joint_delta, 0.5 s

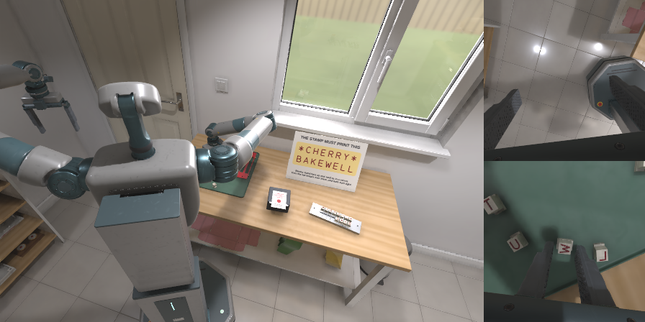R joints 80 39 -110 95 -101 64 32, 596 -241 44, 0 0 -100, -46 89 0, 32. L joints -17 122 24 113 120 -81 32, 475 441 456, 0 0 -100, 0 -100 0, 128. Torso joints 794. Base. Camera -543 -174 1112, 72 -16 -67, -18 -98 4

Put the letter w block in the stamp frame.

R487494499486493491501500 B500500500
